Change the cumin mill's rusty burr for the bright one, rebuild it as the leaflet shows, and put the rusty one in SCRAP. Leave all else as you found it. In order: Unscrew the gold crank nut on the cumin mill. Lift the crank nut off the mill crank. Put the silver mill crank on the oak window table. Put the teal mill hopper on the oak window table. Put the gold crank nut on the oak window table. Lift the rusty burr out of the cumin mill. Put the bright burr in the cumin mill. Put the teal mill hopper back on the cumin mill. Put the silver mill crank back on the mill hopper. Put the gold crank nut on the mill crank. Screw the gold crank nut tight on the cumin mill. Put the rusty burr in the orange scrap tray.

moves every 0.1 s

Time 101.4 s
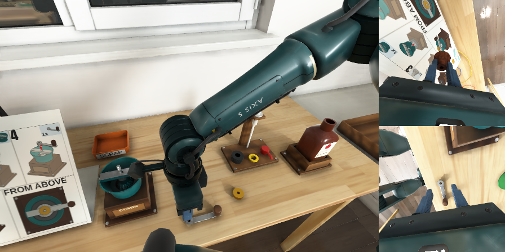C541 R496608298500600500474500597046e559512314 L382566288478597510458500409023e364540219 E492541

R512532495
R505521498
R501510499
R500503500
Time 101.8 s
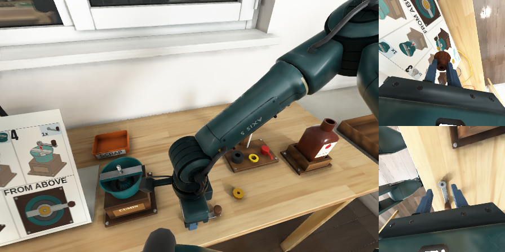C541 R499616297500600500475500597046e558517316 L382566288478597510458500409023e364540219 E492541

hold
hold
R500506500500500499490
R500512500
R499516501500499500500
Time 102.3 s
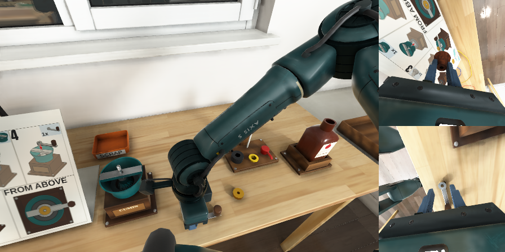C541 R499618297501600500475500597039e557519316 L382566288478597510458500409023e364540219 E492541

R499517501e494509503
R500516500e493507502
R500512500500499500500
R500506500
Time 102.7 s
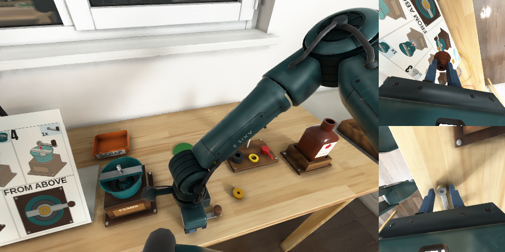C541 R498625298501600500474500597036e554523317 L382566288478597510458500409023e364540219 E492541

hold
hold
R500500500500500500464
hold
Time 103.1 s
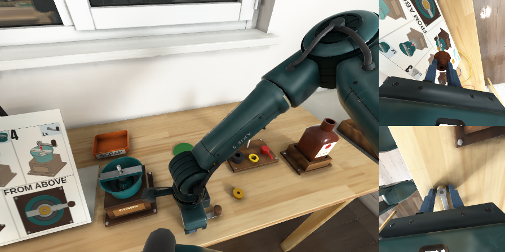C541 R498626298501600500473500596034e554523317 L382566288478597510458500409023e364540219 E492541

hold
hold
hold
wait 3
R500491500
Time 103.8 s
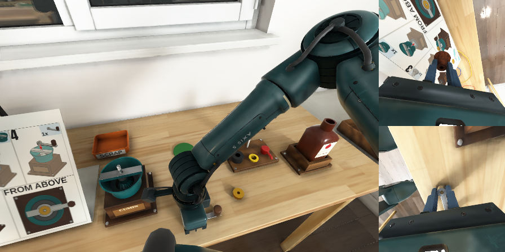C541 R498626298501600500473500596021e554523317 L382566288478597510458500409023e364540219 E492541

R499481501
R496471501
R492463501
R492456502
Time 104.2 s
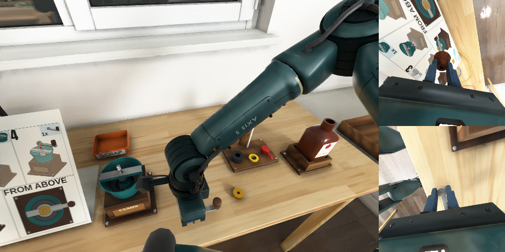C541 R497614298500600500473500596021e557516315 L382566288478597510458500409023e364540219 E492541

R491453503
R484455506500500500500e501478491
R475458510e491482492
R467465514e481489495
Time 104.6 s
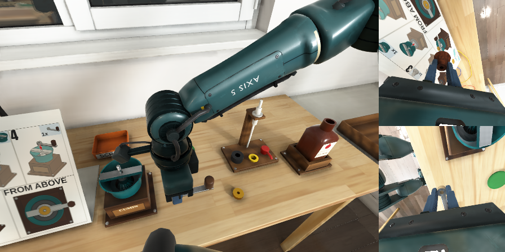C541 R489593301500600500474500596021e557507311 L382566288478597510458500409023e364540219 E492541

R461472517
R457479519
R456486519
R456492518
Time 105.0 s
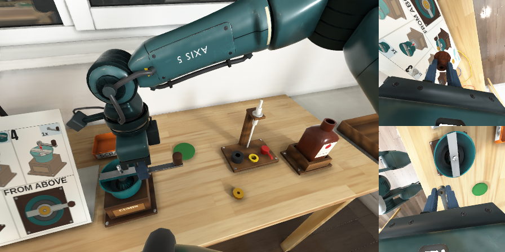C541 R471583309501600499474501597021e543507311 L382566288478597510458500409023e364540219 E492541

R459496517
R469500514501501501500
R480505509
R490509505
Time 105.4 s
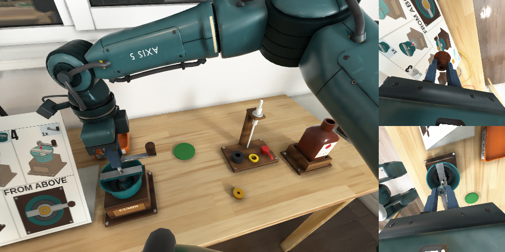C541 R457583315500600499475501597021e531512310 L382566288478597510457500409023e364540219 E492541

R497511501
R501507500
R501502500
hold
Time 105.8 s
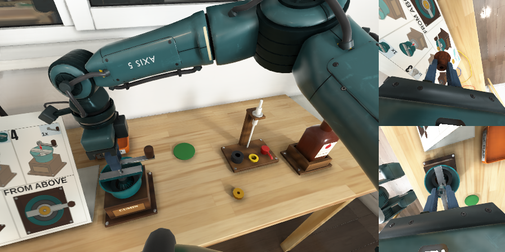C541 R456586315500600500475500597021e530513310 L382566288478597510458500409023e364540219 E492541

R500500500
hold
R501502500
R501504500
R500506500
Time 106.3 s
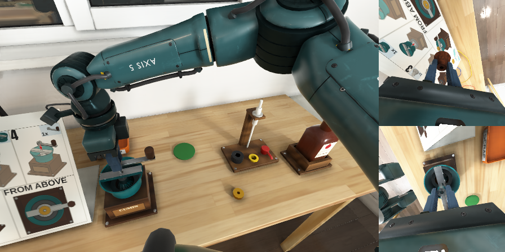C541 R456588315500600500475500597021e530514310 L382566288478597510458500409023e364540219 E492541

R500506500499500499500
R500505500497500499500
R500505501496500499500
R500505501
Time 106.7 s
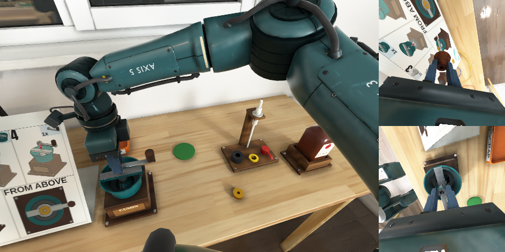C541 R456590315501600495475505597021e529516311 L382566288478597510458500409023e364540219 E492541

R500505501499500499500
R500505501
R500506501501500500500
R500506501503500501500
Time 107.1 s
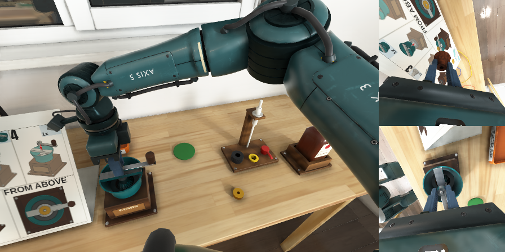C541 R456593315502600496475505597021e528518311 L382566288478597510458500409023e364540219 E492541

R500505501504500501500
R500505500503500501500
R500505500502500501500
R500505500501500500500
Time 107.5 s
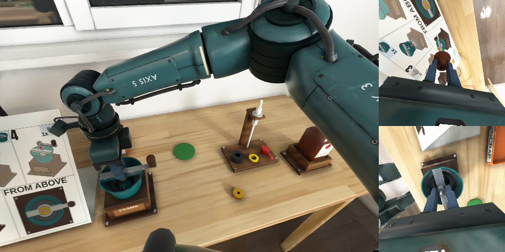C541 R456595315500600499475501597021e529518311 L382566288478597510458500409023e364540219 E492541

R501505500
hold
R500500500
hold
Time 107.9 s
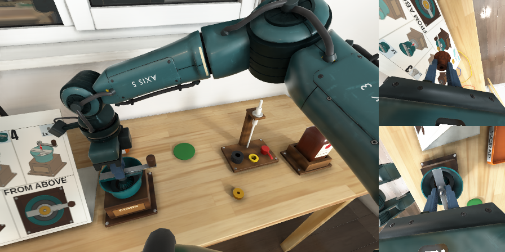C541 R456595315500600500475500597021e529518311 L382566288478597510457500409023e364540219 E492541

hold
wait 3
R500500500500500500515
hold
hold
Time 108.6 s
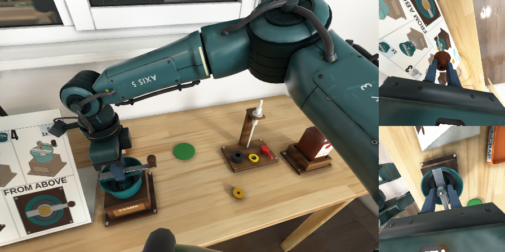C541 R456595315500600500475500597033e529518311 L382566288478597510458500409023e364540219 E492541

hold
R501498500
R501490500
R500482500500500500518
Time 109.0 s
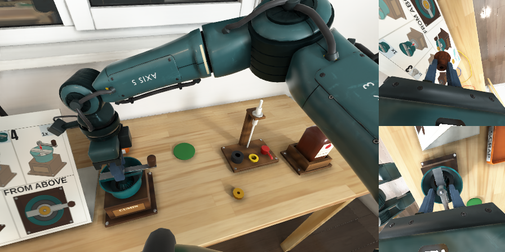C541 R457594315500600500475500597036e529517311 L382566288478597510458500409023e364540219 E492541

R502482500500498500500
R507484500500496500500
R517485500500491500500
R527485500500485500500
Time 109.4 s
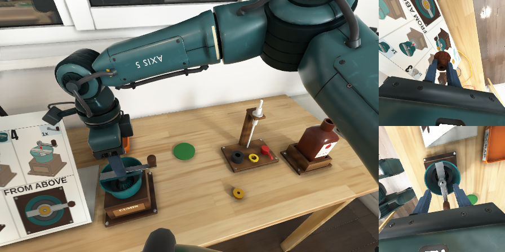C541 R460585315500600500467500595054e534513311 L382566288478597510457500409023e364540219 E492541

R535486501500482500500
R538488501500482500500
R538492501500482500500
R539496501500481500500e539497501
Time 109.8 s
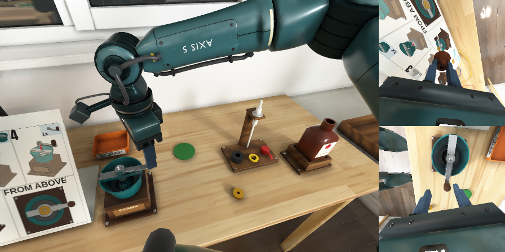C541 R476580315500600500443500582054e551510313 L382566288478597510457500409023e364540219 E492541

R538504500499481500500e537501500
R537512500499481500500
R534520501500481500500
R531524501500482500500
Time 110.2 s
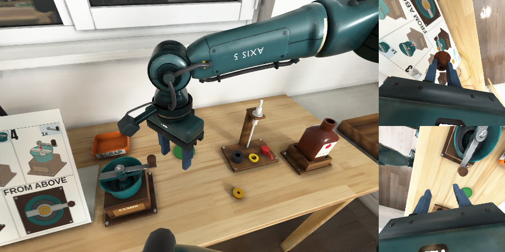C541 R491583316499600500423500564054e567513313 L382566288478597510458500409023e364540219 E492541

R529526500500482499500
R528527500500481499500
R528527500500481500500
R530527500500482500500e525514496
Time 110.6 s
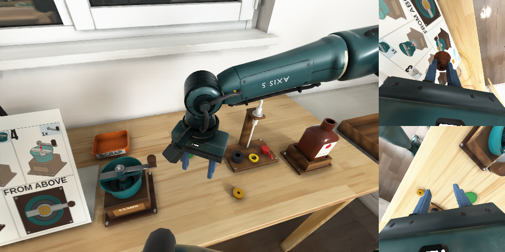C541 R506597316500600500407500536054e578520313 L382566288478597510457500409023e364540219 E492541

R531525500500482500500e525512494
R530524500500482500500e527511492
R531524501500481500500
R532523501500481500500
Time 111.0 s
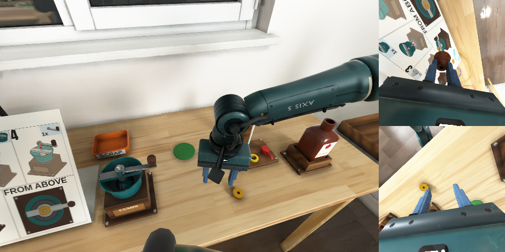C541 R520608316500600500400500508054e590526309 L382566288478597510458500409023e364540219 E492541

R532521501501482500500
R531520500501483500500
R525517500500486500500
R517512500500490500500
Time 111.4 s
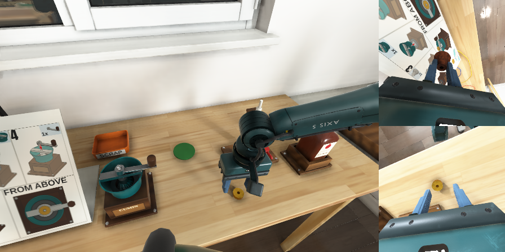C541 R533617316500600500402500482054e601531304 L382566288478597510457500409023e364540219 E492541

R508506500500495500500
hold
hold
R500507501500500500490
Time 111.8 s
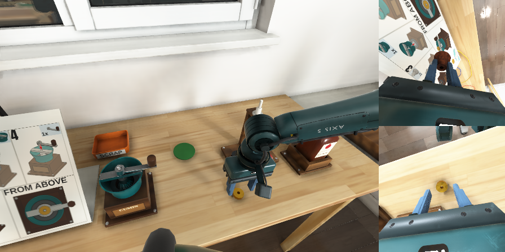C541 R535618316500600500402500478054e603532302 L382566288478597510458500409023e364540219 E492541

R500515502
R500517501e494505505
R500515501
R500508501
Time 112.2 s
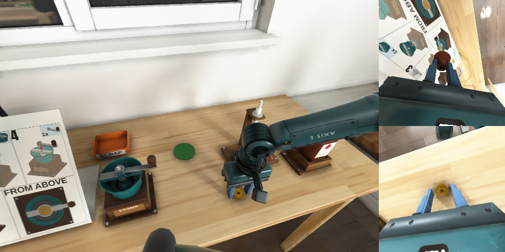C541 R535625317500600500403500478044e601535304 L382566288478597510457500409023e364540219 E492541

hold
R500500500
R500500500500500500460
R500500500500500500460
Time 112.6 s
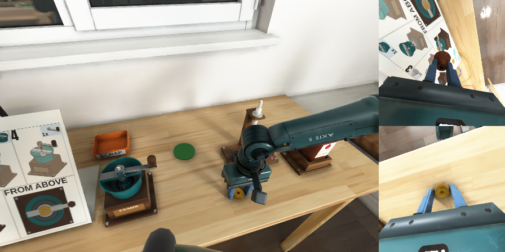C541 R535626317500600500403500478037e601535304 L382567288478597510458500409023e364540219 E492541

R500500500500500500460
R500500500500500500467
hold
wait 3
R499495500
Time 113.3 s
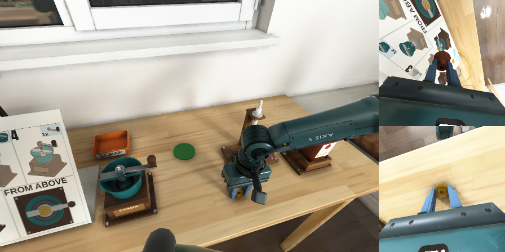C541 R535626317500600500403500478029e601535304 L382567288478597510458500409023e364540219 E492541

R496489500500499500500
R488484500500496500500
R478480500500493499500
R468474500500490499500
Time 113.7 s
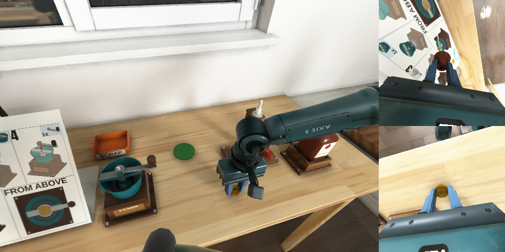C541 R529619317500600500404500472029e597532307 L382566288478597510458500409023e364540219 E492541

R461469500500488500500
R459465500500487500500
R460464499500487500500e468478510
R461462497500487501500
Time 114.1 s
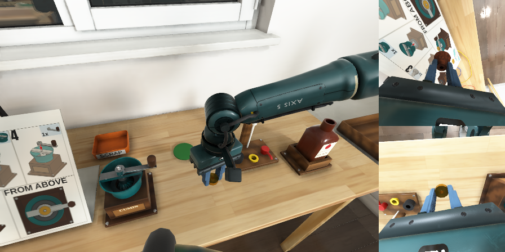C541 R514606317501600500410500456029e583524312 L382566288478597510458500409023e364540219 E492541

R463460496500487500500
R465460496500487500500
R464461495500487500500
R460467495500487500500
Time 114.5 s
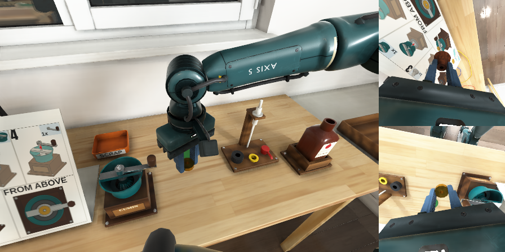C541 R495586315500600500422500437029e569516314 L382566288478597510458500409023e364540219 E492541

R456475495500487500500e459488501
R451487498500487501500e453495501
R447497501500488501500e450504501
R448505503501488501500e449510499
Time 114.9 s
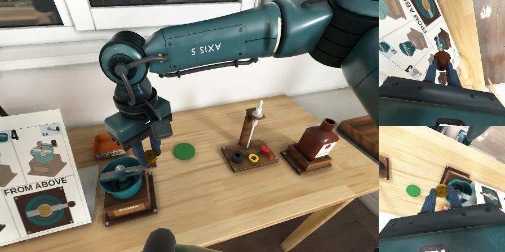C541 R477580313500600499434500425029e548514315 L382566288478597510458500409023e364540219 E492541

R451508504501488501500e453512496
R463508504500491501500
R475508503501494501500
R488511502501497500500
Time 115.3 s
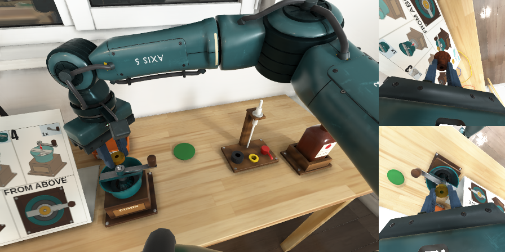C541 R457583315500600500448500415029e532519313 L382566288478597510458500409023e364540219 E492541

R497513501
R500508501
R501502500500500501500
hold
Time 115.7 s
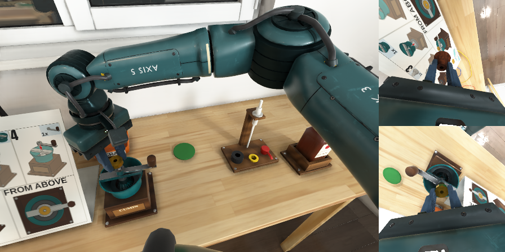C541 R456586315500600500448500414029e531521313 L382566288478597510457500409023e364540219 E492541

R500500500
hold
R500502500
R501504500
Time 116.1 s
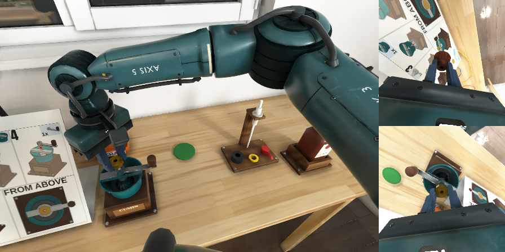C541 R456587315500600500448500414029e531521313 L382566288478597510458500409023e364540219 E492541

R501506500
R500506501
R500505500
R500505500
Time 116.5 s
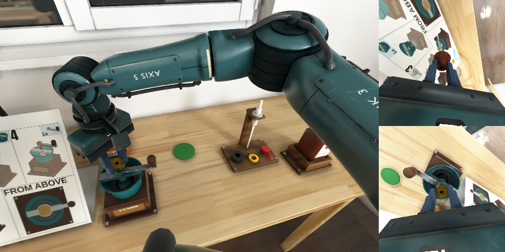C541 R456589315500600500448500414029e531522313 L382566288478597510458500409023e364540219 E492541

R500505500
R500505500
R500500500
hold
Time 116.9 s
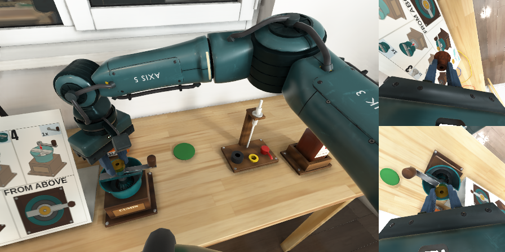C541 R456590315500600500448500414029e531523313 L382566288478597510458500409023e364540219 E492541

hold
hold
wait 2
R500500500500523500500
R500500500500546500500
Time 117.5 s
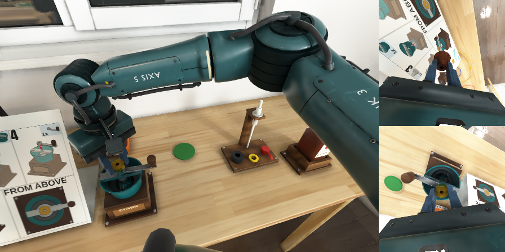C541 R456590315500600500429500429029e531522313 L382566288478597510458500409023e364540219 E492541

R500500500500553499500
R500500500500554499500
R500500500500555500500e497489496
R499500499500555500500
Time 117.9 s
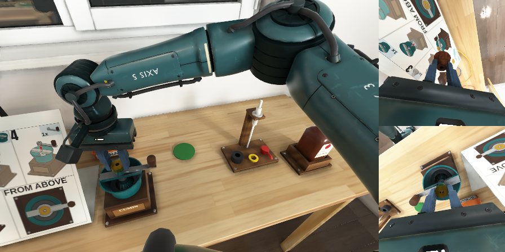C541 R456590315500600501400500505029e530519312 L382566288478597510457500409023e364540219 E492541

R499500499499554500500
R499500499499554500500
R498500499499554500500e495489494
R498501500499555500500
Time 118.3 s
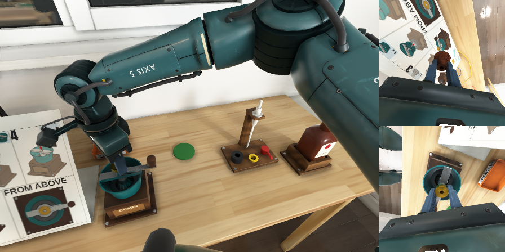C541 R456590315500600501436499577029e529514310 L382566288478597510458500409023e364540219 E492541

R498501500499554500500
R498501500499554500500
R497501500499555500500e493488491
R497501501499554500500
